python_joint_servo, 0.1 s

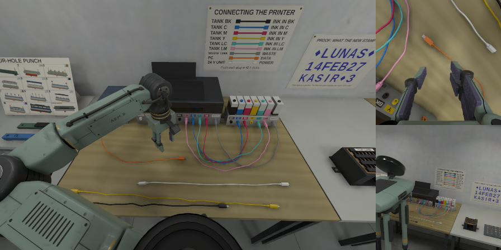R joints -74 94 79 122 -99 -96 -92, 619 89 93, 1 0 -100, -69 73 -1, 50. Torso joints 618. Base. Head 0 45. Camera 237 0 570, 71 0 -71, 0 -100 0
arm.servo_j([-1.298, 1.644, 1.379, 2.136, -1.728, -1.683, -1.612])
arm.gripper.move(0.050)
torso.move(0.618)
base.move(0.000, 0.000, 0.000)
head.move(0.000, 0.786)

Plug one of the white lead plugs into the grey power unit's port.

arm.servo_j([-1.459, 1.647, 1.371, 2.254, -1.757, -1.678, -1.913])
